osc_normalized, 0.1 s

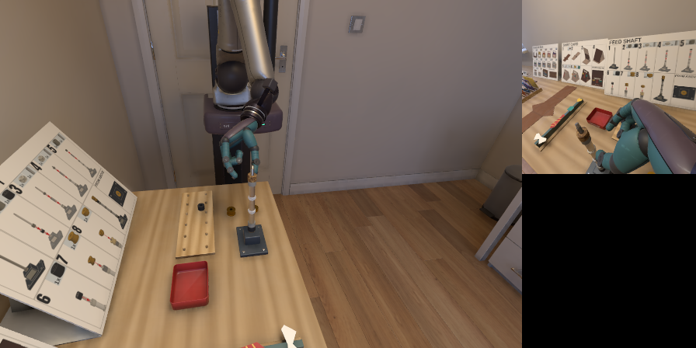R 499 -14 195, 71 14 -69, 20 -98 0, 21, tips 15 22 124, 15 71 126, 7 44 74, -10 40 65, -22 39 60. Camera 1030 -80 533, -82 17 -54, 18 98 3

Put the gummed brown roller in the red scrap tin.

[0.048, 0.013, 0.001, 0.000, 0.000, 0.000, 0.57, 0.000, 0.000, 0.000, 0.000, 0.000, 0.000, 0.000, 0.000, 0.000, 0.000, 0.000, 0.000, 0.000, 0.000, 0.000]
